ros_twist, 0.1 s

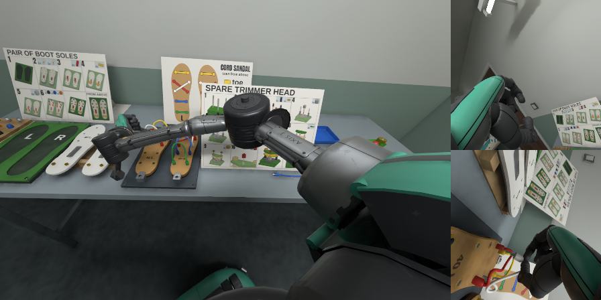R 667 -35 99, 52 -75 -41, 83 56 1, 0, tips 17 37 107, 19 52 109, 7 43 68, -10 41 61, -22 40 56. L 476 232 586, 76 0 -66, -66 0 -76, 15, tips 17 -25 107, 17 -68 108, 7 -43 75, -10 -40 66, -21 -39 60. Base. Head -30 38. Camera 125 -44 456, 60 -40 -70, -50 -86 6

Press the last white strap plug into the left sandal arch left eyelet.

right_twist: {linear: {x: 0.006, y: -0.006, z: -0.094}, angular: {x: 0.00, y: 0.00, z: 0.04}}
right_gripper: {position: 0.000}
right_thumb: {thumb_x: 0.000, thumb_y: 0.000, thumb_z: 0.000}
right_index: {index_x: 0.005, index_y: -0.010, index_z: -0.005}
right_middle: {middle_x: 0.000, middle_y: 0.000, middle_z: 0.000}
right_ring: {ring_x: 0.000, ring_y: 0.000, ring_z: 0.000}
right_little: {little_x: 0.000, little_y: 0.000, little_z: 0.000}
left_twist: {linear: {x: 0.000, y: 0.000, z: 0.000}, angular: {x: 0.00, y: 0.00, z: 0.00}}
left_gripper: {position: 0.015}
left_thumb: {thumb_x: 0.000, thumb_y: 0.000, thumb_z: 0.000}
left_index: {index_x: 0.000, index_y: 0.000, index_z: 0.000}
left_middle: {middle_x: 0.000, middle_y: 0.000, middle_z: 0.000}
left_ring: {ring_x: 0.000, ring_y: 0.000, ring_z: 0.000}
left_little: {little_x: 0.000, little_y: 0.000, little_z: 0.000}
cmd_vel: {linear: {x: 0.000, y: 0.000}, angular: {z: 0.00}}
head: {pan: 0.00, tilt: 0.00}
